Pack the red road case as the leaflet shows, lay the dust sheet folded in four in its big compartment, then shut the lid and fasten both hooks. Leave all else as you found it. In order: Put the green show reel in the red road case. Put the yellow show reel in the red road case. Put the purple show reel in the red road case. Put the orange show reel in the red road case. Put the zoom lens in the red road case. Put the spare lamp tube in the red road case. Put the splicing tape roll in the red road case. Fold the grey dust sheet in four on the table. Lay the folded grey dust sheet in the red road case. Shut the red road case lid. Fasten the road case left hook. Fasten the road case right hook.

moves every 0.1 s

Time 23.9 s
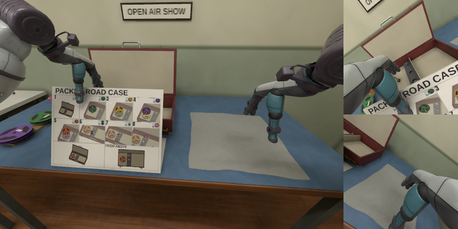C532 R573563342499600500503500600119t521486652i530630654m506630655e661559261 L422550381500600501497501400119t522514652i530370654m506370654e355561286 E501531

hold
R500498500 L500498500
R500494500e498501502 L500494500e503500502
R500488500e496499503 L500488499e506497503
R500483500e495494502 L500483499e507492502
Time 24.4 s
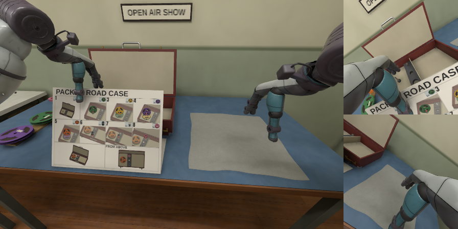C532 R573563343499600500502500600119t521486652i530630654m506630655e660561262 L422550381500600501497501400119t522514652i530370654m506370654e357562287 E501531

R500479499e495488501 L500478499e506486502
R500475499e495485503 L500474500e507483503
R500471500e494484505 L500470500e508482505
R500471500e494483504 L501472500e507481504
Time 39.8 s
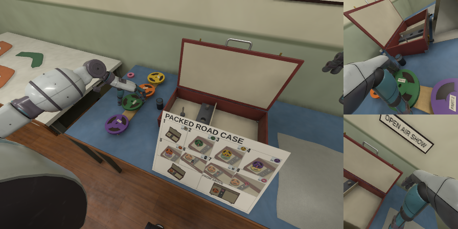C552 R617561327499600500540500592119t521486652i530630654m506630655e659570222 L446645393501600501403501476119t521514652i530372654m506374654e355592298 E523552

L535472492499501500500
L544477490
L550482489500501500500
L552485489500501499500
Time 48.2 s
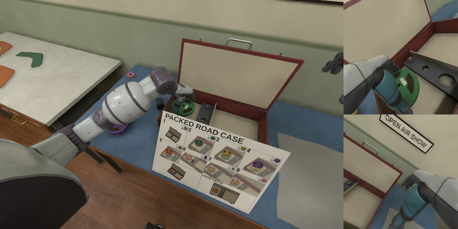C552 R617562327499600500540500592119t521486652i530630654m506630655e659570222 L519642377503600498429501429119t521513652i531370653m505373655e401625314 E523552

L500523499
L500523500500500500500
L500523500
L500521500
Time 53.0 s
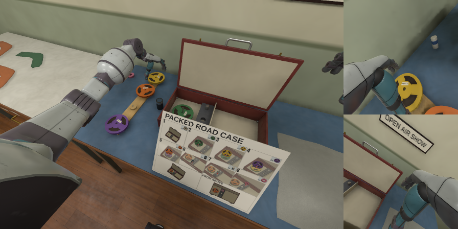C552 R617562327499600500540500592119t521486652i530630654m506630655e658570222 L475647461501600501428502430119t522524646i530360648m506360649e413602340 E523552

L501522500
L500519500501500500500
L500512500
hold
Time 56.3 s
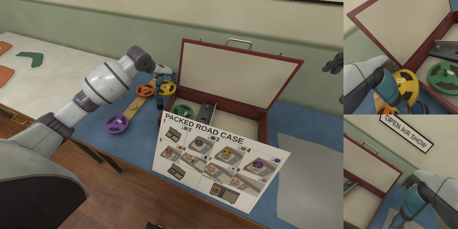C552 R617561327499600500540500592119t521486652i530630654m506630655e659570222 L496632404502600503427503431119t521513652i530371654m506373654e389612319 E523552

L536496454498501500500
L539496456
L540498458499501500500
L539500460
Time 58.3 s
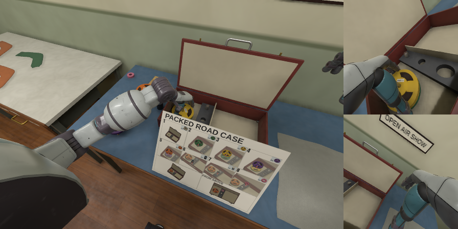C552 R617561327499600500540500592119t521486652i530630654m506630655e659570222 L519651377502600502427502432119t521514652i530372654m506374654e399627310 E523552

L500500500
hold
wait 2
Lt500481505i499514504m501508501
Lt500501500i500501500m500501500
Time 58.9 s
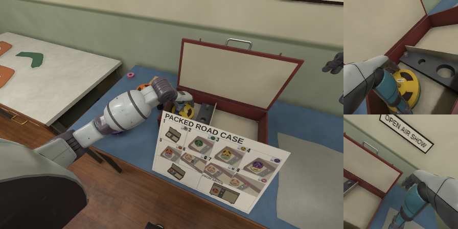C552 R617562327499600500540500592119t521486652i530630654m506630655e659570222 L519651377502600502427502432119t521516651i530371654m506374655e399627310 E523552

Li500499500m500499500
hold
L500501500500499500500t500498501i500499500m500498500
Lt500499500i500499500m500498500
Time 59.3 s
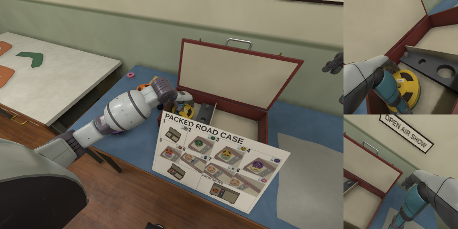C552 R617562327499600500540500592119t521486652i530630654m506630655e659570222 L519651377502600502427503431119t521518650i530370653m506372655e399627310 E523552

Lt500503497i500495497m500495498
L500499500t500508494i500487493m500490496
L500493500t500512492i499490493m500489494
L500485500t500506497i500487492
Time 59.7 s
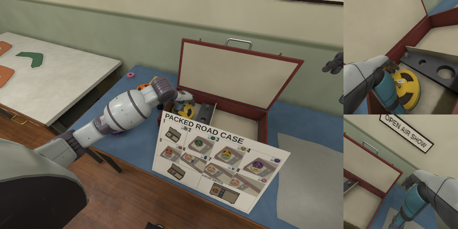C552 R617562327499600500540500592119t521486652i530630654m506630655e659570222 L519649377502600502427503431119t521526645i530361649m506362650e400627310 E523552

L500474500t501500500i500496496
L499465500t502497502i500500499
L494457500500499501500
L487456498500498501500i500502501
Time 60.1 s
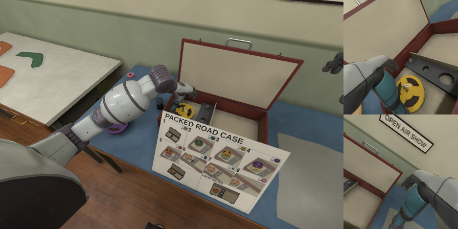C552 R617562327499600500540500592119t521486652i530630654m506630655e658570222 L518635377501600502428503431119t523524646i530360647m506360648e400623315 E523552

L470469494500495500500t499500500
L453487491499493500500
L443502489499491500500
L441508489499490500500
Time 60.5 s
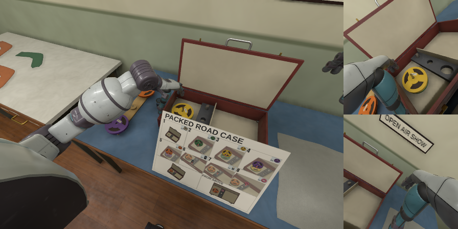C552 R617561327499600500540500592119t521486652i530630654m506630655e659571222 L499630373502600502435503424119t522524646i530360647m506360648e386618310 E523552

L442512489499490500500
L443512489500490501500
L447511487500491501500
L449509486500492501500
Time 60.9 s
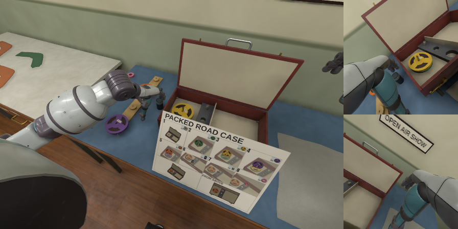C552 R617562327499600500540500592119t521486652i530630654m506630655e658570222 L476634368502600502446503416119t522524646i530360647m506360648e364609295 E523552

L452507487499492501500e457466467
L455505489499492500500e466472467
L457504490500492500500e481497457
L453505489500492501500e495523442
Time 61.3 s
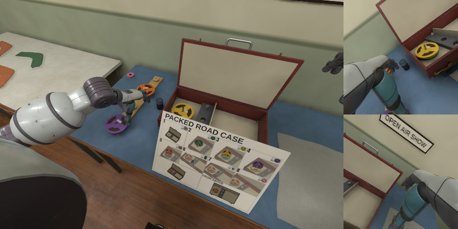C552 R617562327499600500540500592119t521486652i530630654m506630655e659570222 L458636364502600503456503410119t522524646i530360647m506360648e350600279 E523552

L446506489499491501500e497522437
L442507489499490501500e493509439
L443508490500490501500e493501445
L452511492500492501500e497503454
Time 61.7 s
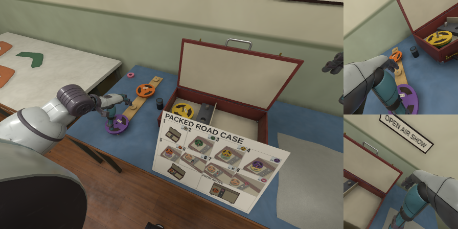C552 R617562328499600500540500592119t521486652i530630654m506630655e659571222 L435639360502600502468503405119t522524646i530360647m506360648e348606254 E523552

L464513494500494501500e500503464
L480510497500496502500e502503482
hold
hold
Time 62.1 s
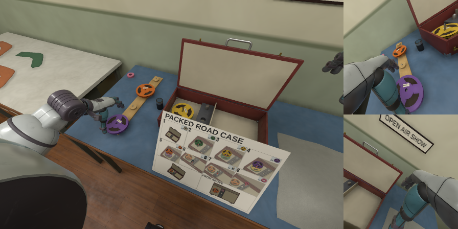C552 R617562327499600500540500592119t521486652i530630654m506630655e659570222 L428642359501600503472503404119t522524646i530360647m506360648e348607244 E523552

hold
L500509500
L500518500
L500524501499500500500
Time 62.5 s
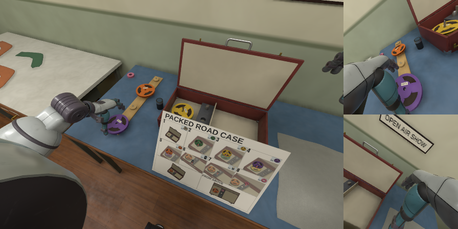C552 R617561327499600500540500592119t521486652i530630654m506630655e659570222 L428647359500600502472502404119t522524646i530360647m506360648e349608243 E523552

L501523502
L501523501
L500520501
L500512500
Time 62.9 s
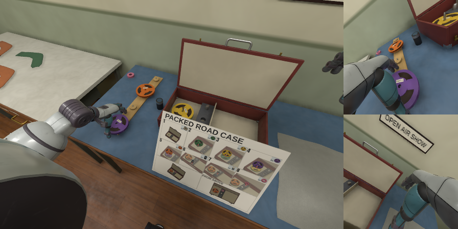C552 R617562327499600500540500592119t521486652i530630654m506630655e659570222 L428655359500600501472501404119t522524646i530360647m506360648e351610242 E523552

hold
hold
L500500500
Lt500498501i500501501m500501501
Lt500495503i500504503m500505503
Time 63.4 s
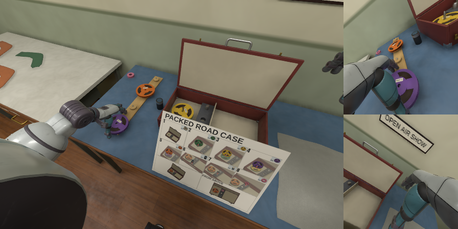C552 R617561327499600500540500592119t521486652i530630654m506630655e658570222 L428656359500600502472502404119t522524646i530360648m506360649e351611242 E523552

Lt500491505i500508505m500508505
Lt500489505i500510505m500510505
Lt500489505i500511505m500511504
Lt500497501i500511503m500511502
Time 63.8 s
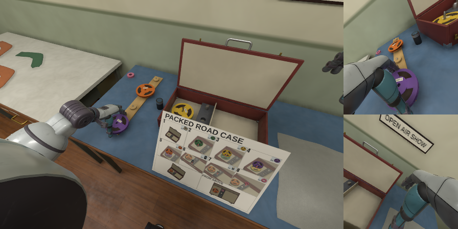C552 R617561327499600500540500592119t521486652i530630654m506630655e659570222 L428655359500600502472502404119t521515651i530369653m506371654e351611242 E523552

Lt500502498i500500501m500502500
Lt500486503i500507502m500504500
Lt500468506i500513504m500507501
Lt501458506i499522505m500512501
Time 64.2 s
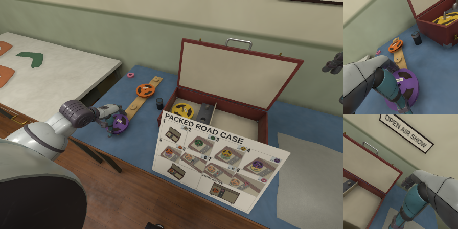C552 R617561327499600500540500592119t521486652i530630654m506630655e658570223 L428655359500600501472502404119t521515649i530369653m505371654e351611242 E523552

Lt501461506i499524505m500514501
L500497501t501459507i499529506m501518500
L500490501t501460505m501518500
L500481500
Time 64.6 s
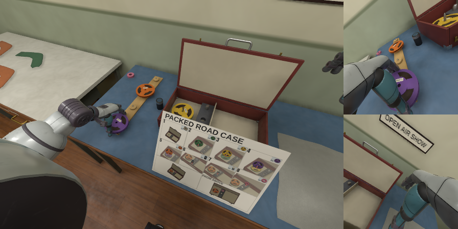C552 R617561327499600500540500592119t521486652i530630654m506630655e659570222 L428653359500600501472502404119t521514652i530371654m505373654e351610242 E523552

L502475500
L514470503500502500500
L527470507500504500500
L540475510500505500500
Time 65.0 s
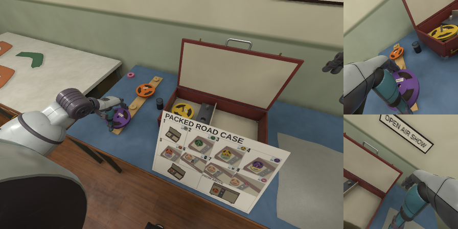C552 R617561327499600500540500592119t521486652i530630654m506630655e659570223 L435641361501600502469502405119t521514652i530371654m505373654e349608250 E523552

L549481511500505500500
L552486512500505500500
L553488511500506500500e510494559
L551489511500506499500e513495555
